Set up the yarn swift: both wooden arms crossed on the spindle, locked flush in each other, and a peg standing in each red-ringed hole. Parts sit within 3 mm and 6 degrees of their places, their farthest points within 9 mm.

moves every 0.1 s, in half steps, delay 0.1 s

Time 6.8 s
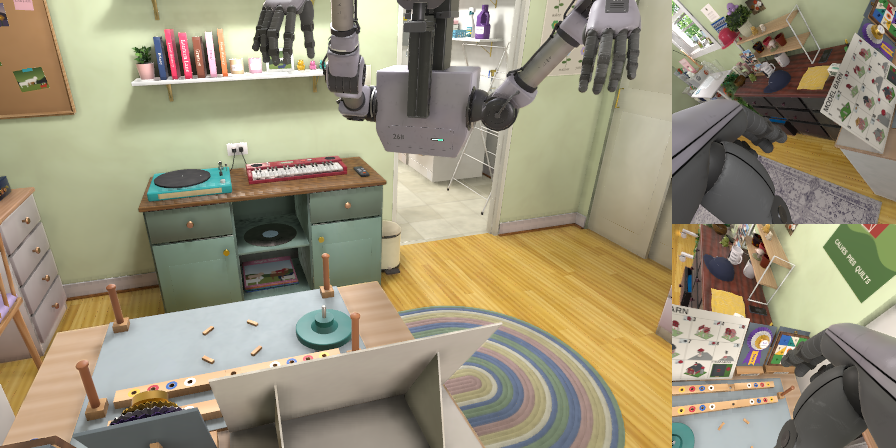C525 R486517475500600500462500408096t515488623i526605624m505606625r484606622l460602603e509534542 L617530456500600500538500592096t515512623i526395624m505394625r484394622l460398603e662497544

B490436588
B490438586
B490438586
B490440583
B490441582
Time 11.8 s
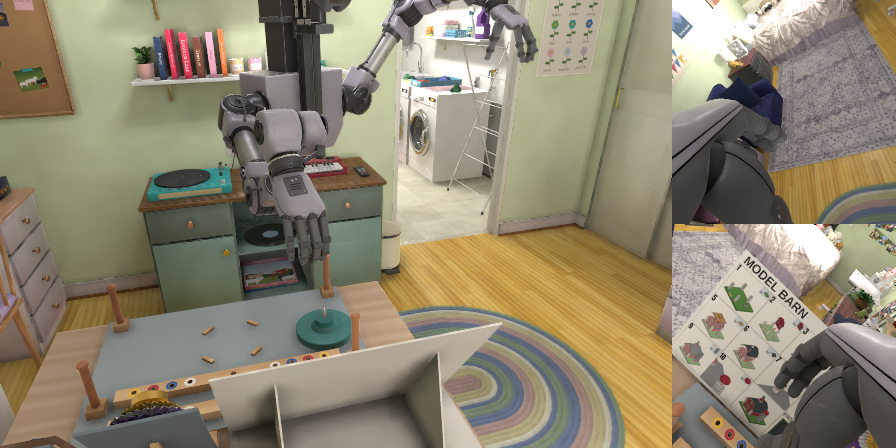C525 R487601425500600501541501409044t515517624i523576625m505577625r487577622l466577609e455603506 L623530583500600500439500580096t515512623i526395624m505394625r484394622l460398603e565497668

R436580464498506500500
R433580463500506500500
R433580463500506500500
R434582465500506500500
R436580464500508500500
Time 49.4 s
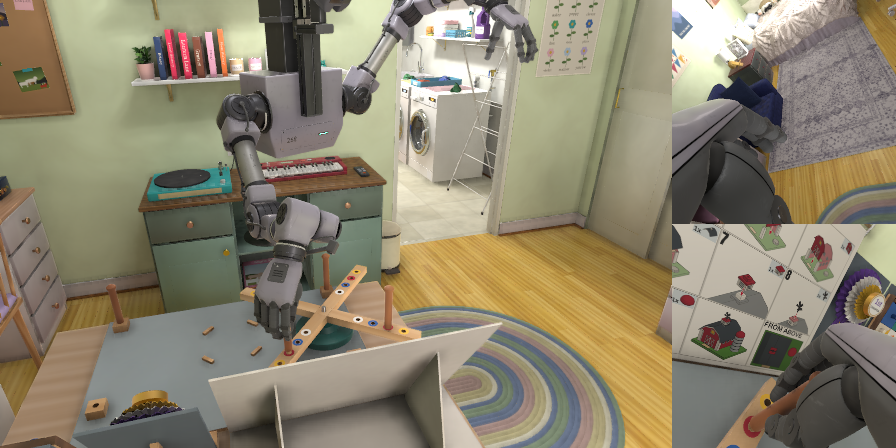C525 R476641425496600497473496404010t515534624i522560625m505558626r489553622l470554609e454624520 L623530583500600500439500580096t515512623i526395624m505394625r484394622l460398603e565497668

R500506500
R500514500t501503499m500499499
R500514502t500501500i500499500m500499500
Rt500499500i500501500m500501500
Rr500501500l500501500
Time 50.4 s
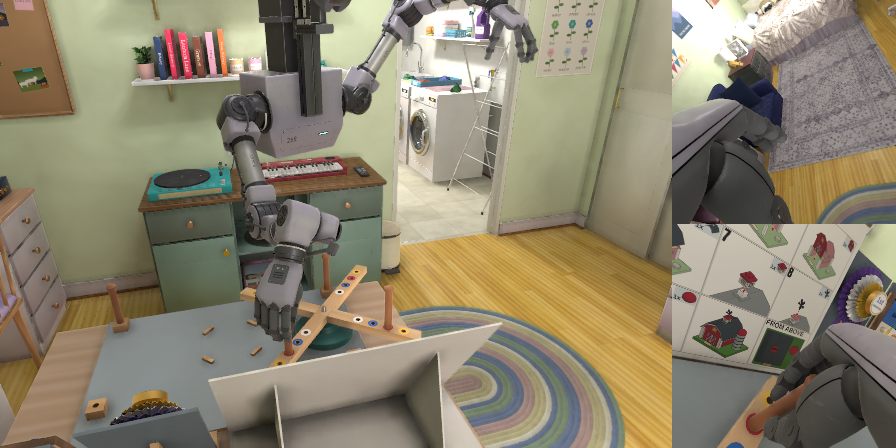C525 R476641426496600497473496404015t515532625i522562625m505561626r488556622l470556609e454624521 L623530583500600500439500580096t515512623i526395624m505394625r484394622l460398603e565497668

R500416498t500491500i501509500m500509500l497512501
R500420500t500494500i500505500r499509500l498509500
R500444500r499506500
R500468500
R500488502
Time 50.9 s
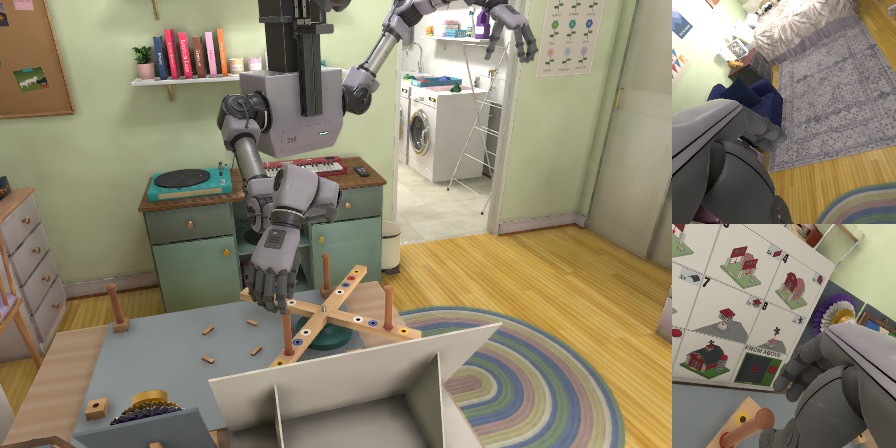C525 R476622425496600496473495404036t515521625i523572625m505572626r487571622l467572609e457617515 L623530583500600500439500580096t515512623i526395624m505394625r484394622l460398603e565497668

hold
hold
hold
B497502498
B490509493
B479519486
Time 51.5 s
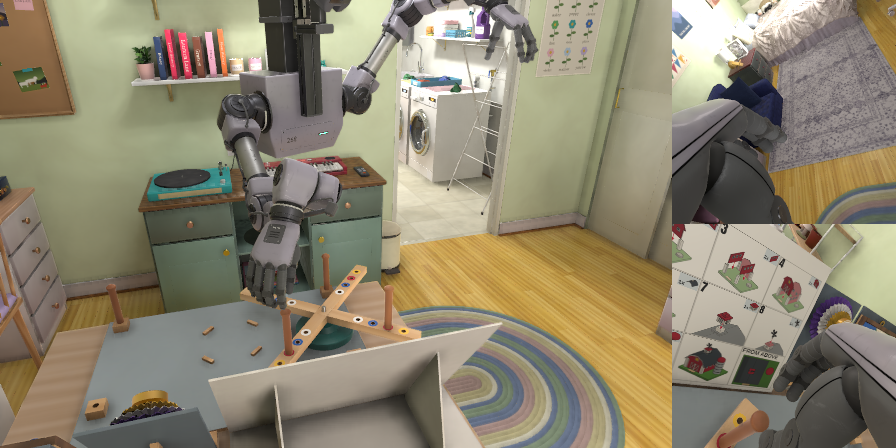C525 R476620426496600496473496404036t515521625i523572625m505572626r487573622l466573609e457616515 L623530583500600500439500580096t515512623i526395624m505394625r484394622l460398603e565497668

B468528479
B460535474
B457539471
B454541469
B457538472
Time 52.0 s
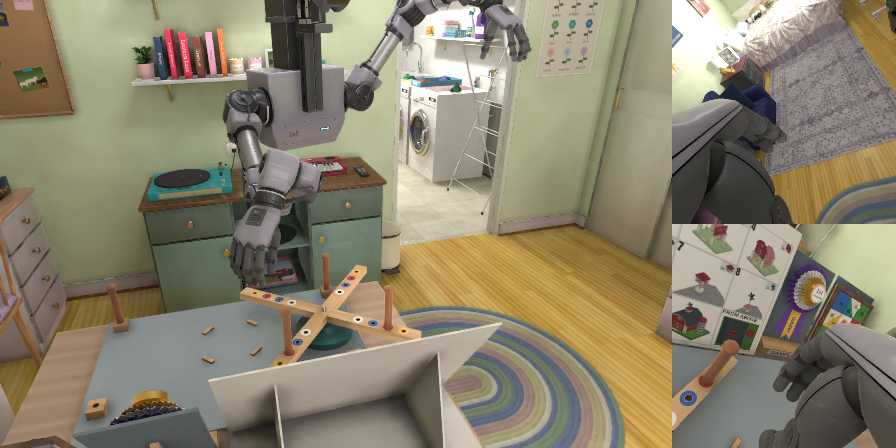C525 R462620448496600497465496406036t515521625i523572625m505572626r487573622l466573609e451616539 L621530593500600500446500584096t515512623i526395624m505394625r484394622l460398603e571496683

B461534474
R500500498 B470527480
B479518486
B490508493
hold
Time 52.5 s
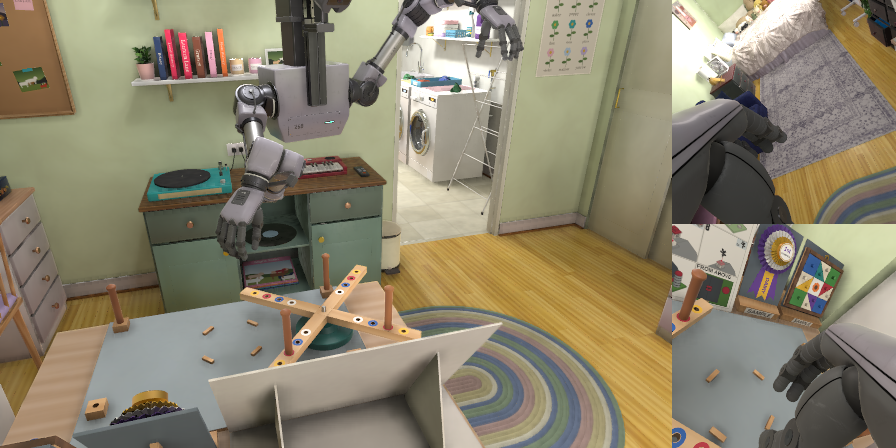C525 R450621475496600497457496410036t515521625i523572625m505572626r487573622l466573609e446616566 L621530605500600500453500588096t515512623i526395624m505394625r484394622l460398603e578497699

hold
hold
hold
hold
hold
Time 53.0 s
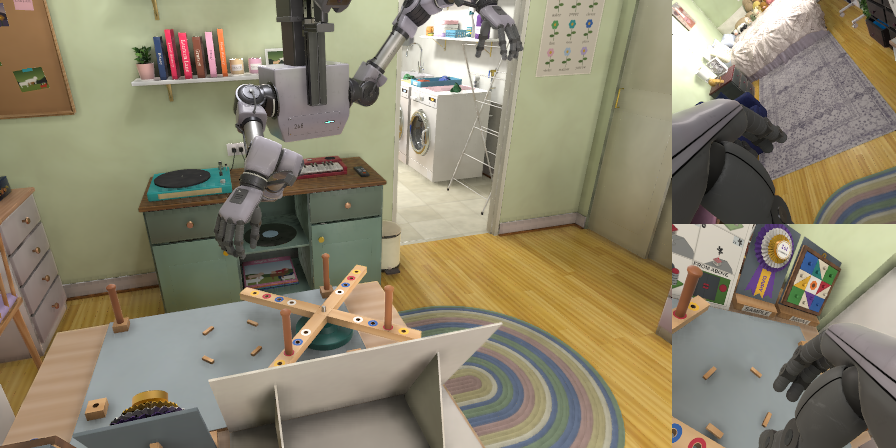C525 R449621475496600497457496410036t515521625i523572625m505572626r487573622l466573609e446616566 L621530605500600500454500589096t515512623i526395624m505394625r484394622l460398603e578497699

R494500499
R481502498
R453506495
R426508491
R407510490
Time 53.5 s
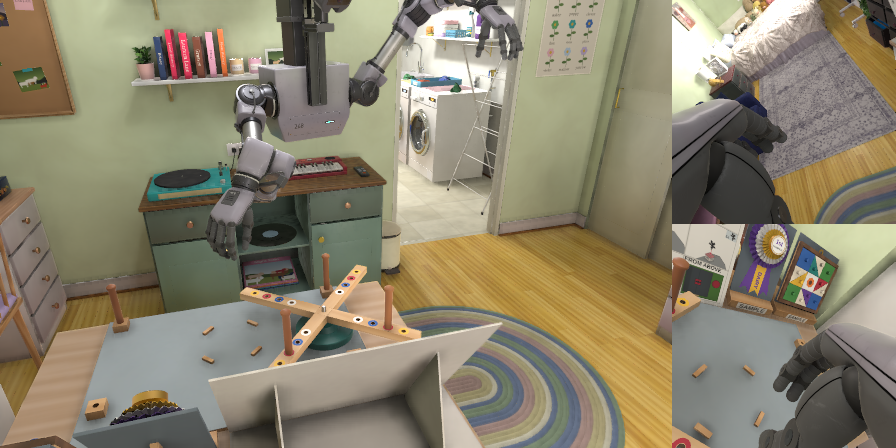C525 R442622474496600497457496410036t515521625i523572625m505572626r487573622l466573609e442617566 L621530605500600500454500589096t515512623i526395624m505394625r484394622l460398603e578497699

R397512490500500498500
R392512489
R390510490498500499500
R394512489
R392512489
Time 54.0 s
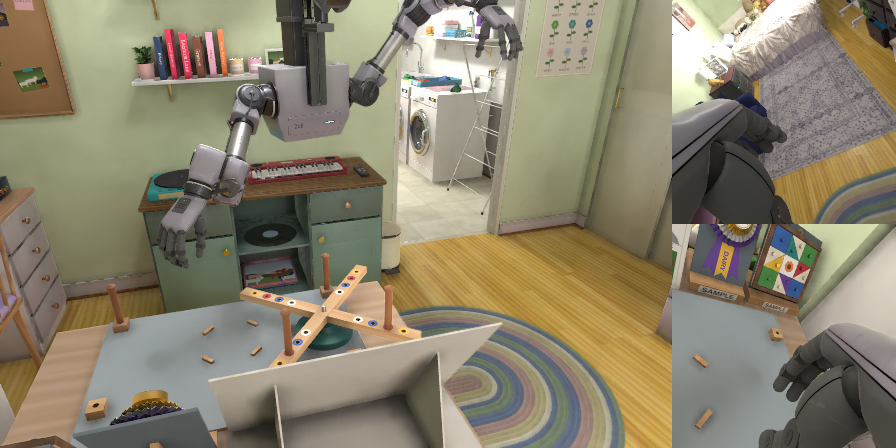C525 R415625472497600497457496410036t515521625i523572625m505572626r487573622l466573609e419617566 L621530605500600500454500589096t515512623i526395624m505394625r484394622l460398603e578497699

R392512488
R392512489
R395512491
R394512489498500499500
R403510489
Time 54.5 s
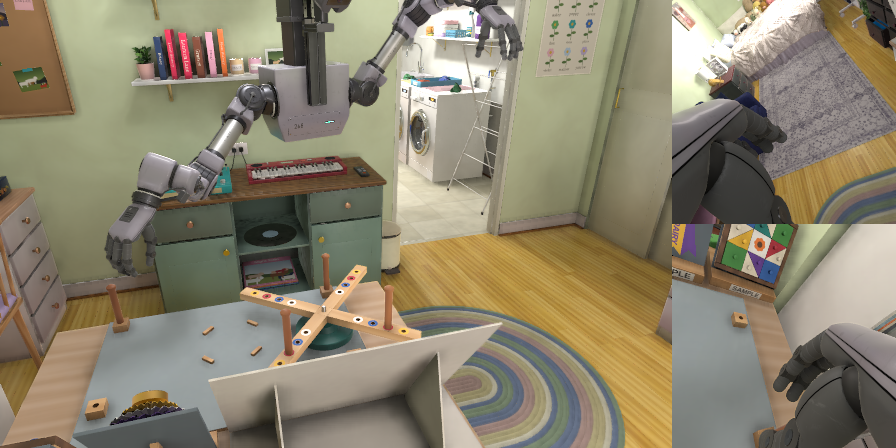C525 R386628469497600497457496410036t515521625i523572625m505572626r487573622l466573609e397612569 L621530605500600500454500589096t515512623i526395624m505394625r484394622l460398603e578497699

R418508491
R447506494
R472504497
R489502499
hold
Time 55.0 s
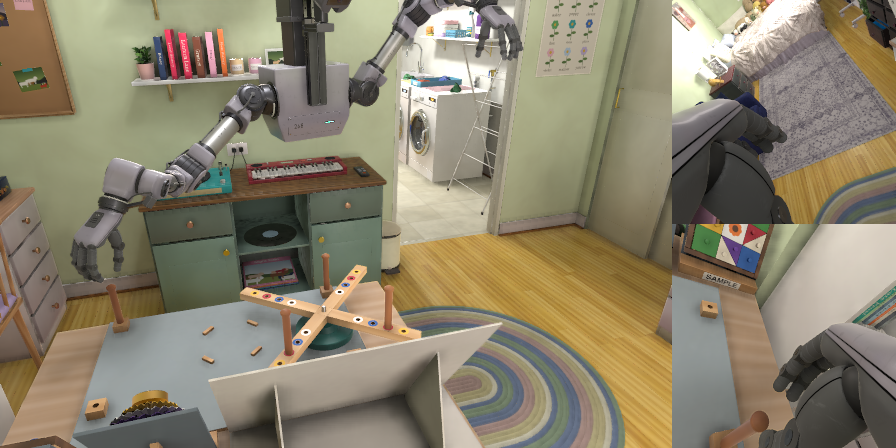C525 R370630468498600496457495410036t515521625i523572625m505572626r487573622l466573609e388606570 L621530605500600500454500589096t515512623i526395624m505394625r484394622l460398603e578497699

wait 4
R502500500
hold
hold
hold
R500506500
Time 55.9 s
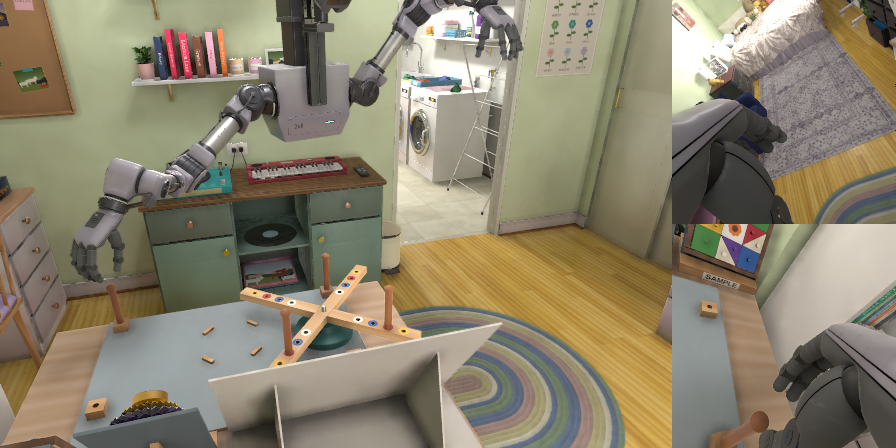C525 R370630467498600496457495410036t515521625i523572625m505572626r487573622l466573609e388606570 L621530605500600500454500589096t515512623i526395624m505394625r484394622l460398603e578497699

R500514500
R500534500
R500550500t500504500i500498500m500497500r500498500l500498500
R498564500500502500500t500507500i499495500m500494500r501494500l501495500
R498568500t500510500i499492500m500491500r501491500l502492500
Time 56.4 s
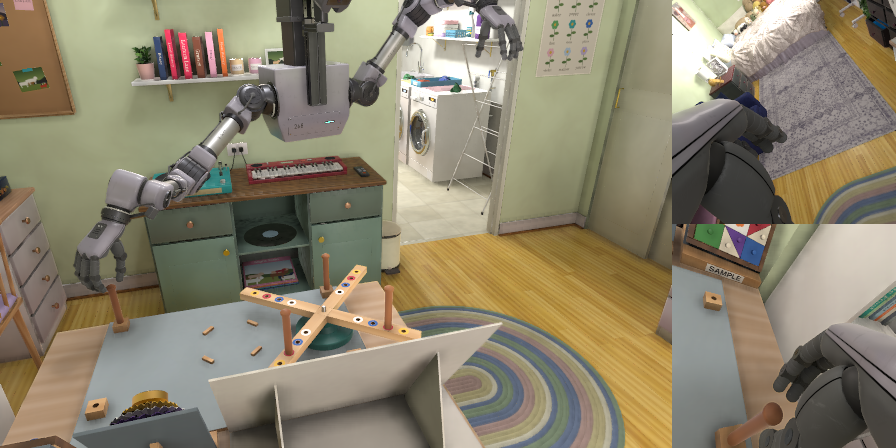C525 R370638467498600496457495410033t515523625i523571625m505571626r487572622l467572609e389608571 L621530605500600500454500589096t515512623i526395624m505394625r484394622l460398603e578497699

R500566500t500508500i499490500r501490500l502490500
R500560500i499495500m500494500r501494500l501495500
R500538500t500505500i499494500m500495500r500495500l501496500
R500520500t501504499i500498499m500498499l501497500
Rt500501500i500498500m500498500l500499500
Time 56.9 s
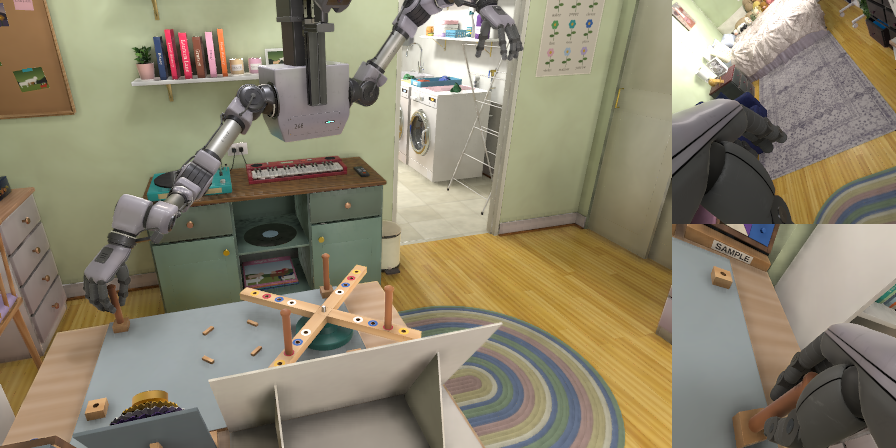C525 R370652467498600496456495410013t515533625i522561626m505560626r488560622l469562609e392613573 L621530605500600500454500589096t515512623i526395624m505394625r484394622l460398603e578497699

R500504500t500503499i500498499m500498499r500497500l501497500
Rt500504499i500497500r500495500l501494500
Ri500497499
R500500500t501504499
R500492500
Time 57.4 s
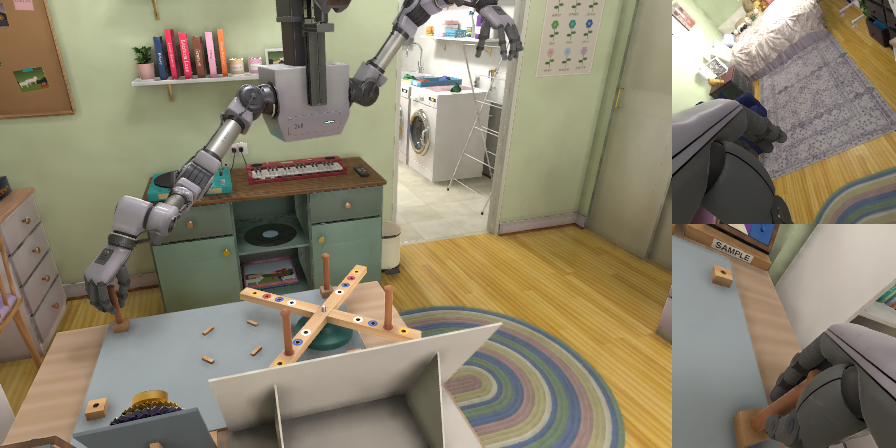C525 R370653467498600496456495410010t515534624i522560625m505559625r489555622l470556609e392613573 L621530605500600500454500589096t515512623i526395624m505394625r484394622l460398603e578497699

R502478500
R508448500
R521426503
R551426506
R580444509500500500500
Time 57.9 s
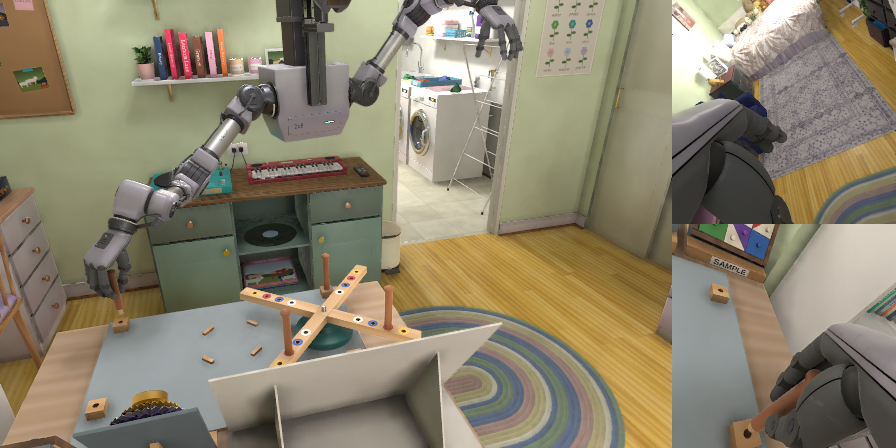C525 R373641468497600495456495410010t515534624i522560625m505559625r489554622l470555609e390611572 L621530605500600500454500589096t515512623i526395624m505394625r484394622l460398603e578497699

R604468512
R612486513
R613500515500500500500
R612500513
R612500513
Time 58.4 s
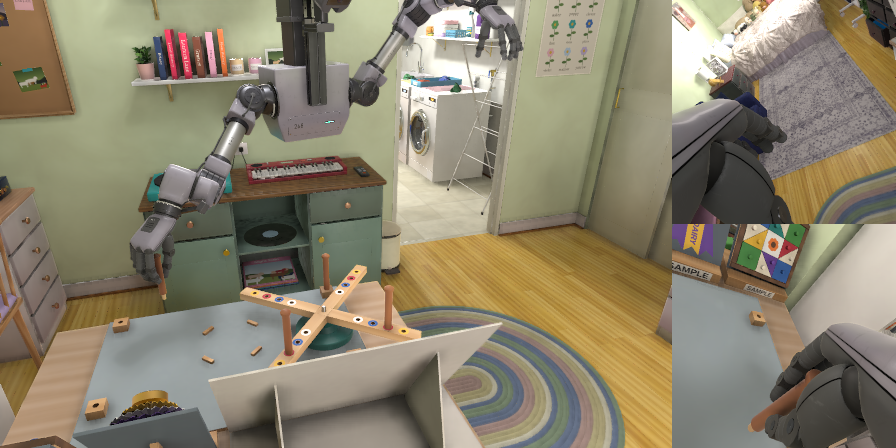C525 R401635471497600494456494410010t515534624i522560625m505559625r489554622l470555609e402618571 L621530605500600500454500589096t515512623i526395624m505394625r484394622l460398603e578496699

R614500513
R614502513
R614500513
R614500513500498502500
R611500514
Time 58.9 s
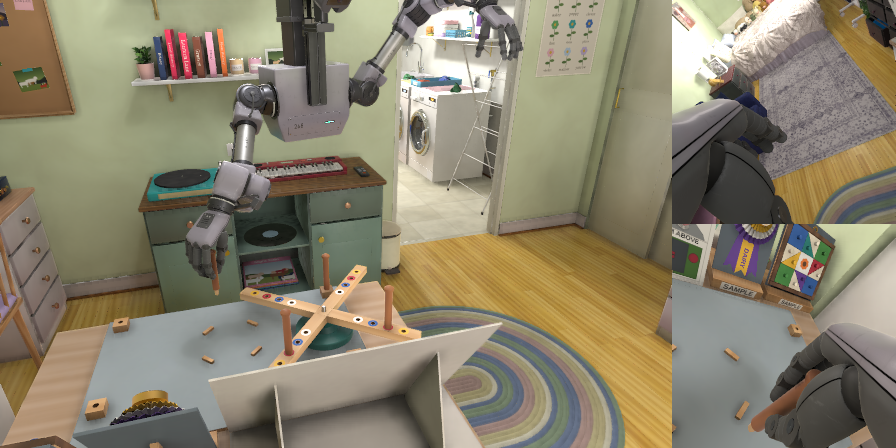C525 R432635474497600494456494410010t515534624i522560625m505559625r489554622l470555609e427624571 L621530605500600500454500589096t515512623i526395624m505394625r484394622l460398603e578496699

R606502513
R602502512
R574500509
R545500505
R517500502
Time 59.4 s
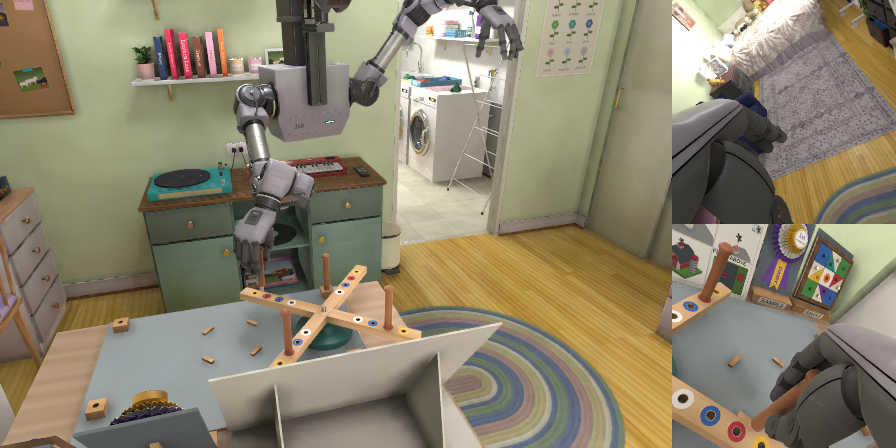C525 R457635477496600495457493410010t515534624i522560625m505559625r489554622l470555609e449623573 L621530605500600500454500589096t515512623i526395624m505394625r484394622l460398603e578496699

hold
R500500500
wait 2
R498506499500500498500
R497514497499500496500
R498520499
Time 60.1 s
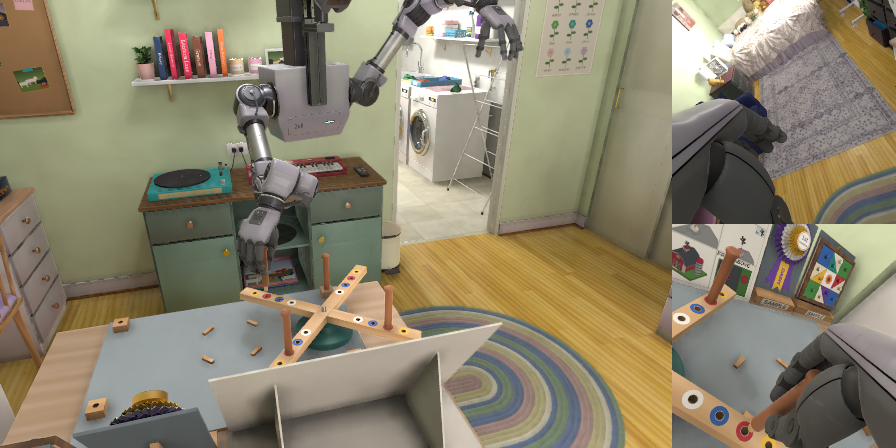C525 R458635477497600494457494410010t515534624i522560625m505559625r489554622l470555609e450623573 L621530605500600500454500589096t515512623i526395624m505394625r484394622l460398603e578497699

R498522499500500498500
R500520498
R500516500
hold
R500504500
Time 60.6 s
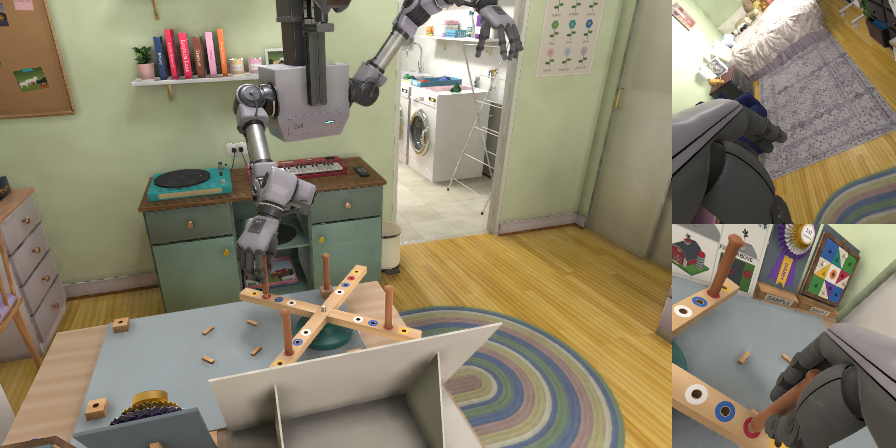C525 R457641477498600494457494410010t515534624i522560625m505559625r489554622l470555609e449625575 L621530605500600500454500589096t515512623i526395624m505394625r484394622l460398603e578497699

hold
hold
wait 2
R500506500
R500514502t500502499m500499499
R500512502t500501500i500499500m500499500
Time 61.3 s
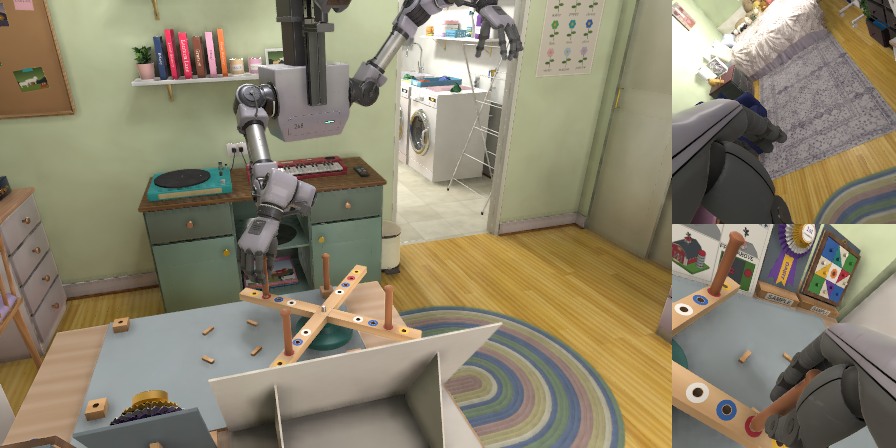C525 R457641477498600494457494410010t515534624i522560625m505559625r489554622l470555609e449625575 L621530605500600500454500589096t515512623i526395624m505394625r484394622l460398603e578497699

R500506500t500499500i500501500m500501500
Rr500501500l500501500
R500498500t500499500i500501500m500502500r500502500l500502500
R500492502t500499500i500501500m500502500
R500480500t500497500i500503500m500504500r500504500l499504500
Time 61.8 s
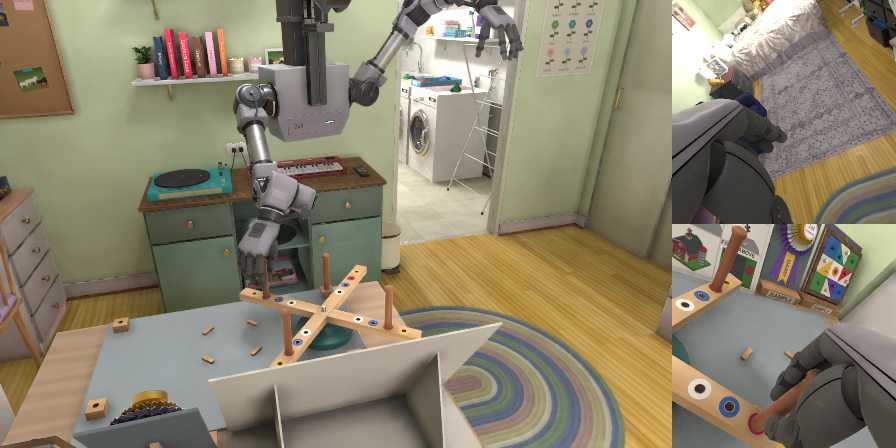C525 R457643477498600494457494410013t515533624i522562625m505560625r489555622l470556609e449625576 L621530605500600500454500589096t515512623i526395624m505394625r484394622l460398603e578497699

R500454498t500493500i501507500m500507500r499508500l498508500
R500428500t500491500i501509500m500510500r499510500l497514500
R504416501t500491500i501508500m500509500r499514500l497512500
R510416506r499509500l498509500
R529438518r499506500
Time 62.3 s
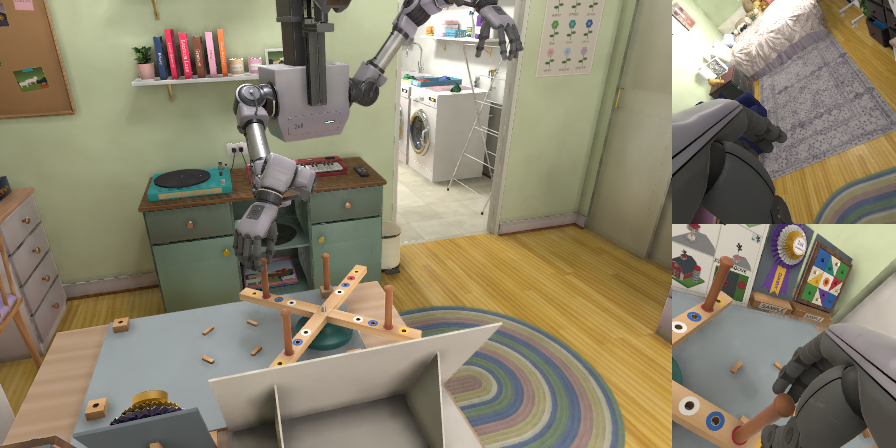C525 R458629477499600494457494410032t515524624i523571625m505570625r487567622l467569609e450621572 L621530605500600500454500589096t515512623i526395624m505394625r484394622l460398603e578497699

R551466531
R571490546
R585504553502502500500
R590520556
R588530555
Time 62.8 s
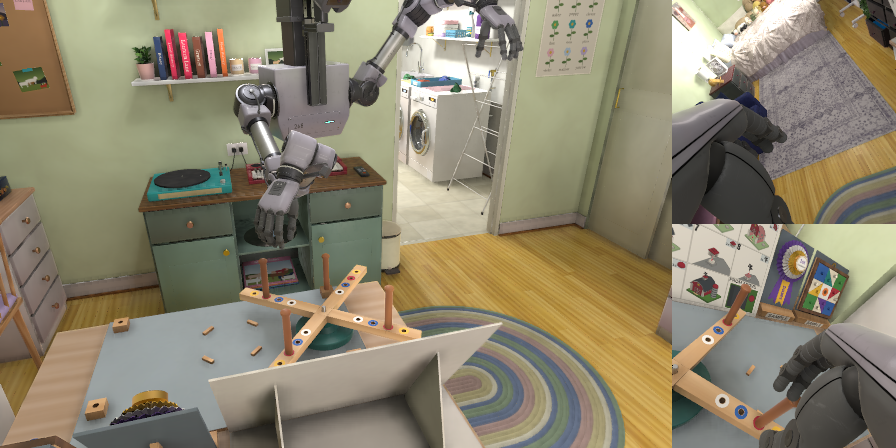C525 R473621486499600494456494410037t514521624i523573625m505573625r487573622l466573609e463619576 L621530605500600500454500589096t515512623i526395624m505394625r484394622l460398603e578497699

R578538551
R569538545502500501500
R546528530
R527516516
R510506506
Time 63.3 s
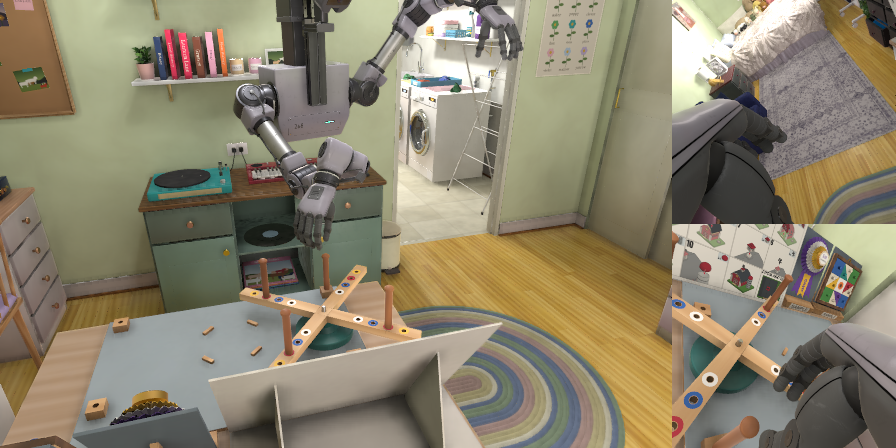C525 R492629498498600495456495410037t515521624i523573625m505573625r487573622l466573609e477621589 L621530605500600500454500589096t515512623i526395624m505394625r484394622l460398603e578496699

hold
hold
hold
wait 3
R498500500
hold
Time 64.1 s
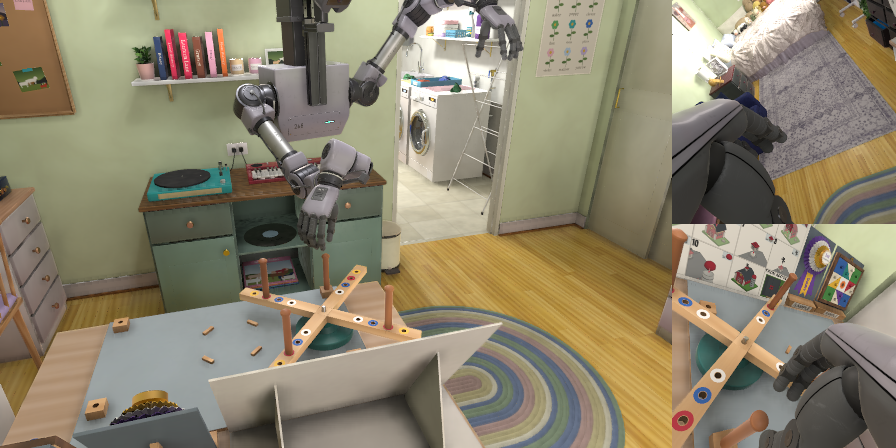C525 R493630499498600495456495410037t515521624i523573625m505573625r487573622l466573609e477621589 L621530605500600500454500589096t515512623i526395624m505394625r484394622l460398603e578497699

hold
hold
R500506500
R500514500
R500532498
R501550498t500503500i500498500m500499500r500498500l500498500
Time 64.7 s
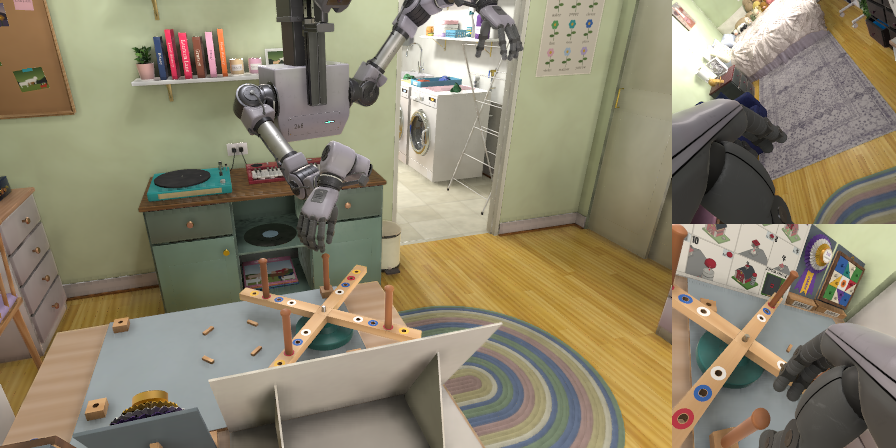C525 R493632499498600495456495410037t515521624i523573625m505573625r487573622l466573609e477622590 L621530605500600500454500589096t515512623i526395624m505394625r484394622l460398603e578497699

R500564500t500506500i500495500m500495500r501494500l501495500
R500568500t500509500i499492500m500492500r501491500l502492500
R500564500498498500500t500511500i499490500m500490500r501489500l502490500
R501558498t501501500i500499500m500499500r500495500l501495500
R500540500t501504499i500498499m500499500r500496500l501495500
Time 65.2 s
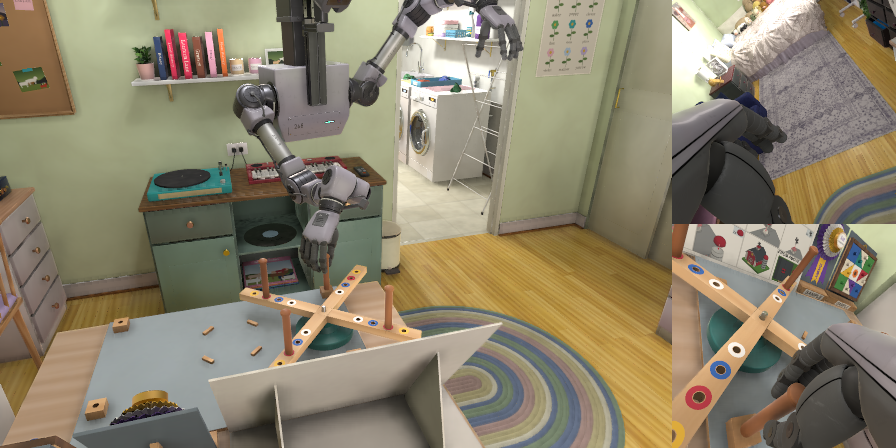C525 R493649499498600495457494410017t515531624i522563626m505564625r488562622l468564609e474627594 L621530605500600500454500589096t515512623i526395624m505394625r484394622l460398603e578497699

R500522500t501500500i500498500m500499500r500498500l500499500
R500508500t500503500i500496500m500495500l500498500
Rt500503500i500496500l500499500
Rt500501500i500499500m500499500
Rt500504499i500498500r500497500l501496500
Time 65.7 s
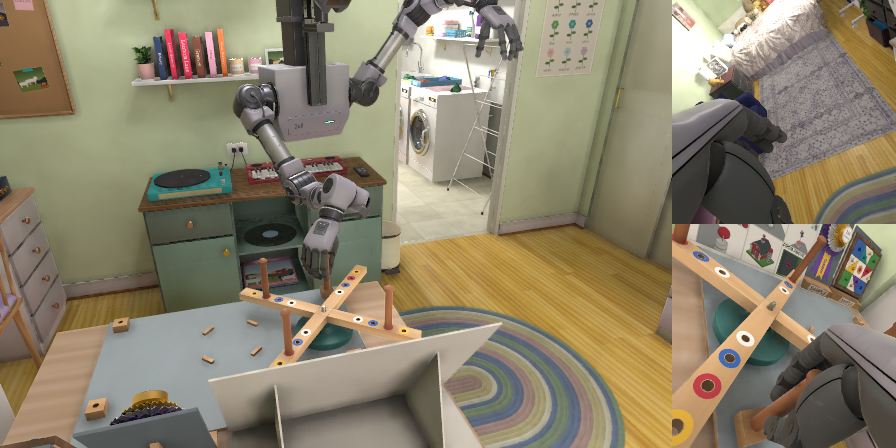C525 R493653499498600495457494410013t515533624i522561625m505561625r488560622l469561609e473629595 L621530605500600500454500589096t515512623i526395624m505394625r484394622l460398603e578497699

Ri500498499
R500490500i500497499m500499500r500497500
R500478500
R501450498
R504428499
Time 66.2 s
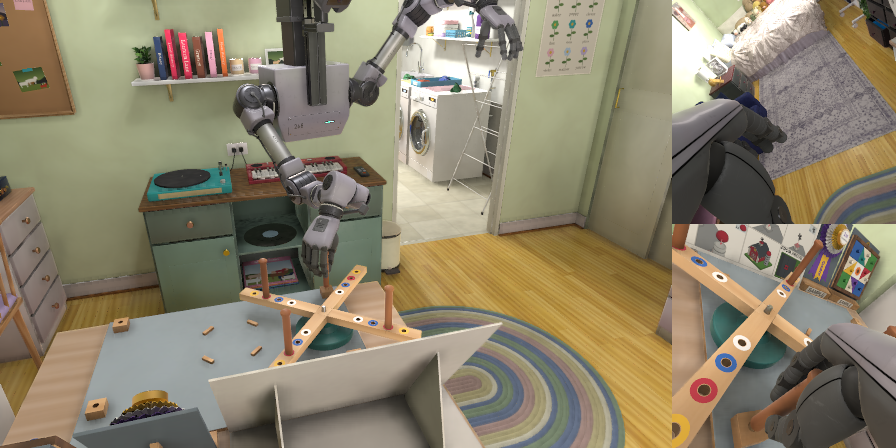C525 R493650499498600495457494410012t515534624i522561625m505561625r488556622l470557609e473628595 L621530605500600500454500589096t515512623i526395624m505394625r484394622l460398603e578497699

R517426496
R537440493
R561464487500500502500
R572486484
R559498490500500502500
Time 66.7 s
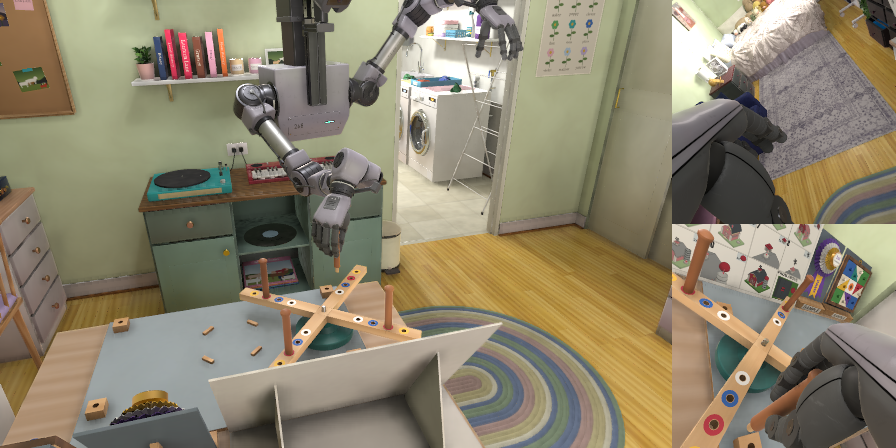C525 R503635497497600495457494410012t515534624i522561625m505560625r488556622l470557609e480619590 L621530605500600500454500589096t515512623i526395624m505394625r484394622l460398603e578497699

R533500494
R514500497
hold
hold
hold
R502508501
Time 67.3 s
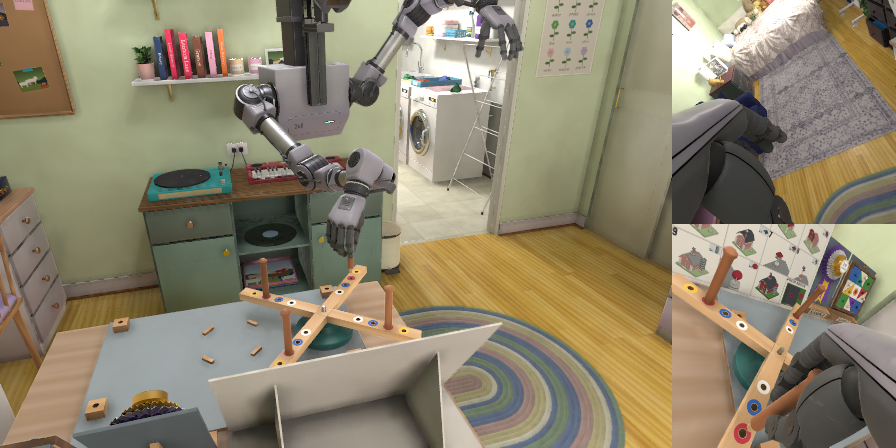C525 R510635495496600495457494410012t515534624i522561625m505560625r488556622l470557609e483613587 L621530605500600500454500589096t515512623i526395624m505394625r484394622l460398603e578497699

R502516501498500500500
R500522502
R500524502
R500522500
R500516500
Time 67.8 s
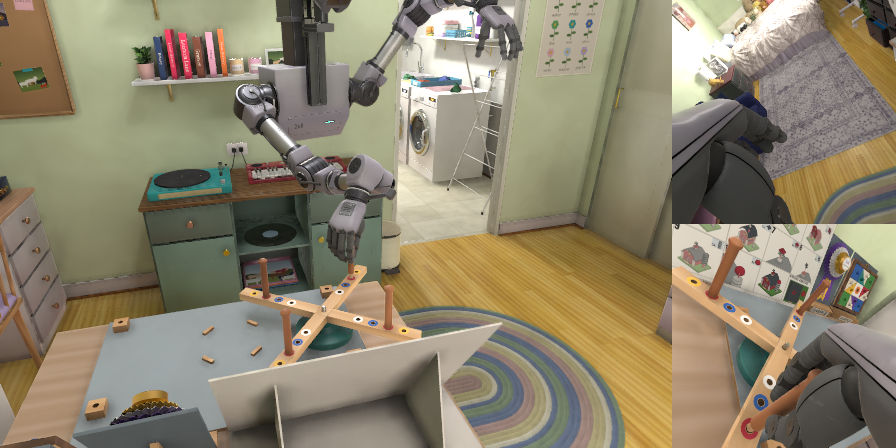C525 R510640496496600494457493410012t515534624i522561625m505560625r488556622l470557609e483615589 L621530605500600500454500589096t515512623i526395624m505394625r484394622l460398603e578497699

R500508500
hold
hold
hold
R498508500
R498514500t501502500
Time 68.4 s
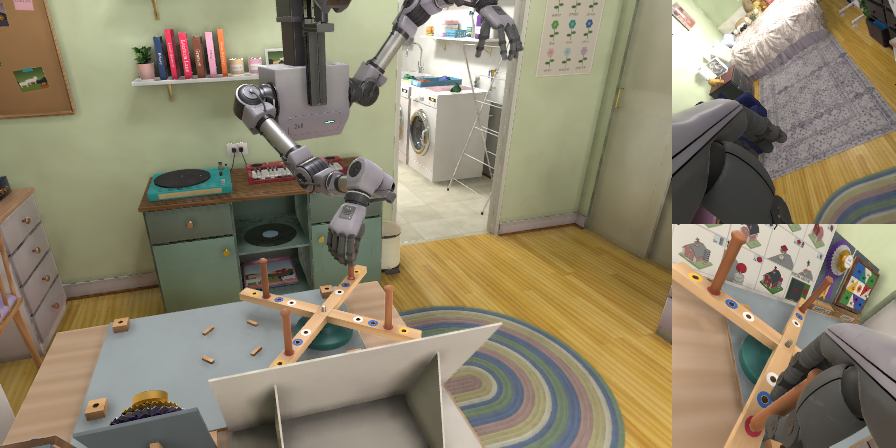C525 R510641496496600494457493410012t515534624i522561625m505560625r488556622l470557609e483615589 L621530605500600500454500589096t515512623i526395624m505394625r484394622l460398603e578497699

R498512500t500501500i500499500
Rt500499500i500501500
Rm500501500r500501500l500501500
Rt500499500i500501500m500502500r500502500l500502500
R500492500t500499500i500501500
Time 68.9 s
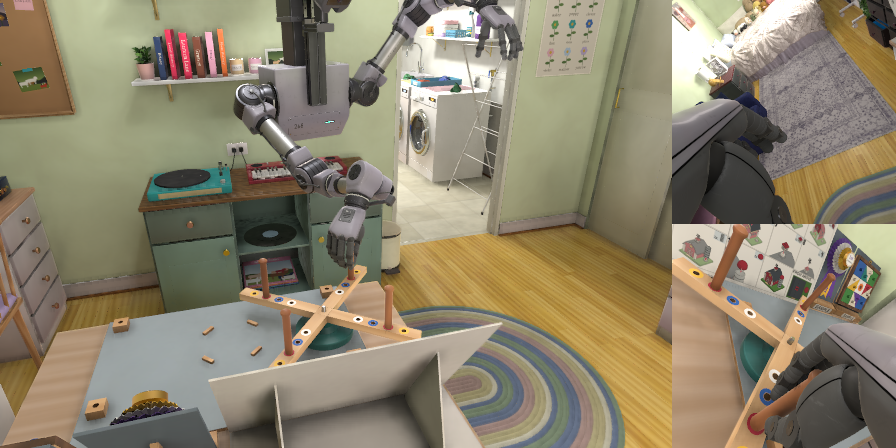C525 R510643496496600494457493410013t515533624i522562625m505561625r488557622l470557609e482616589 L621530605500600500454500589096t515512623i526395624m505394625r484394622l460398603e578497699

R500480500t500497500i500503500m500504500r500504500l499504500
R502452500t500493500i501507500m500507500r499508500l499507500
R502426500t500490500i501509500m500509500r499510499l498512500
R502404500m500507500r499509500l498511500
R500394500t500495500r499508500
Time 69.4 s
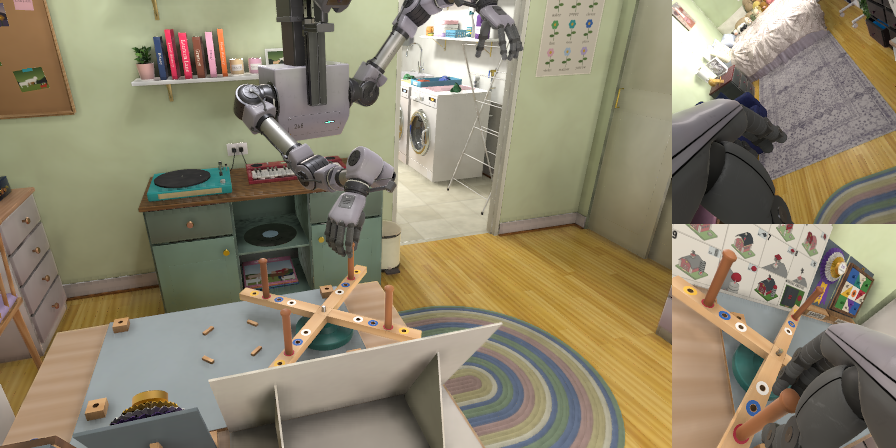C525 R510631496496600494457493410030t515525624i523570625m505570625r488566621l468568609e484613588 L621530605500600500454500589096t515512623i526395624m505394625r484394622l460398603e578497699

R500402500
R500412500i500501500
R500442500l500501500
R500466500
hold
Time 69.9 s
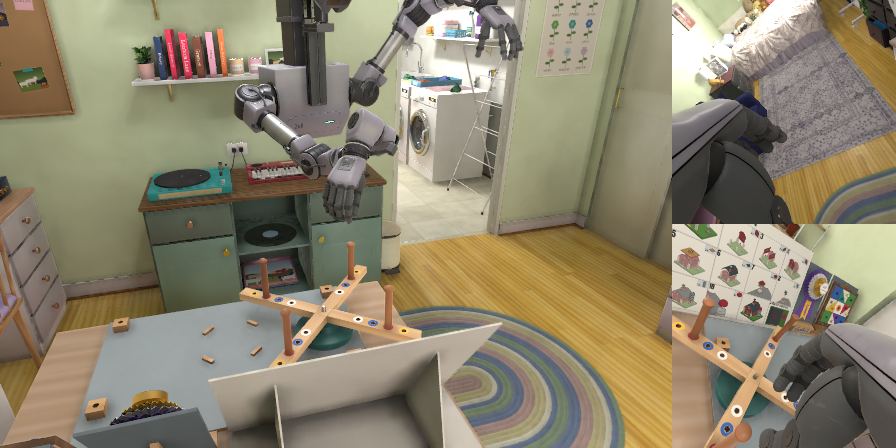C525 R510609496496600494457493410036t515522624i523572625m505572625r487573622l467573609e487603583 L621530605500600500454500589096t515512623i526395624m505394625r484394622l460398603e578497699

R500498498
hold
hold
hold
hold
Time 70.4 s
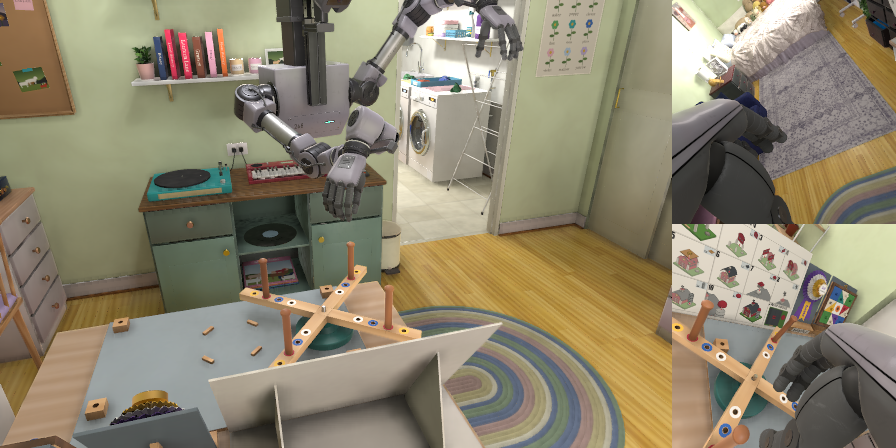C525 R510609496496600494457493410036t515522624i523572625m505572625r487573622l466573609e487602582 L621530605500600500454500589096t515512623i526395624m505394625r484394622l460398603e578497699

hold
hold
hold
hold
hold
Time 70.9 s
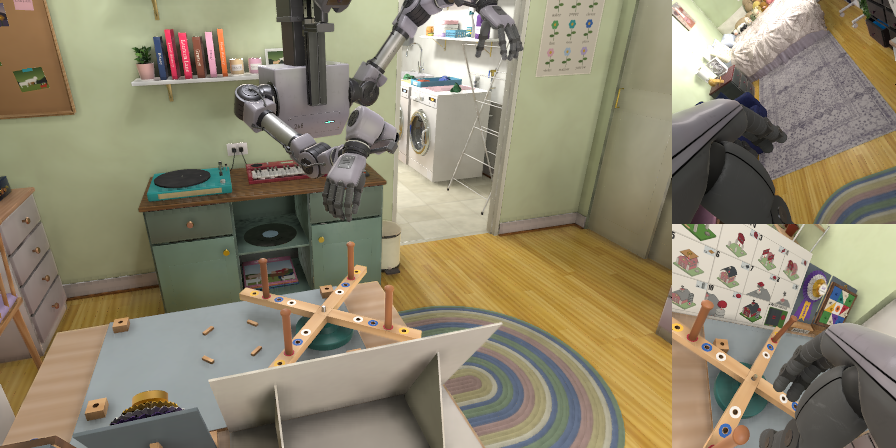C525 R510609495496600494457493410036t515522624i523572625m505572625r487573622l466573609e487602582 L621530605500600500454500589096t515512623i526395624m505394625r484394622l460398603e578497699

hold
hold
hold
hold
hold
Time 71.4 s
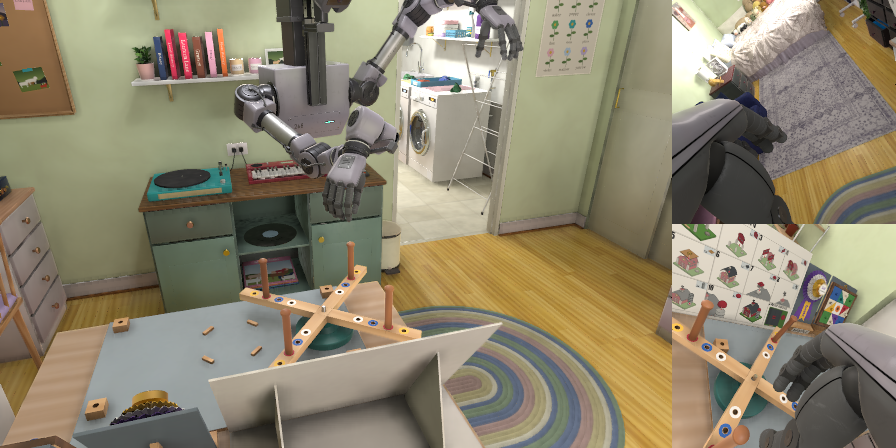C525 R510609495496600494457493410036t515522624i523572625m505572625r487573622l466573609e487602582 L621530605500600500454500589096t515512623i526395624m505394625r484394622l460398603e578497699

done
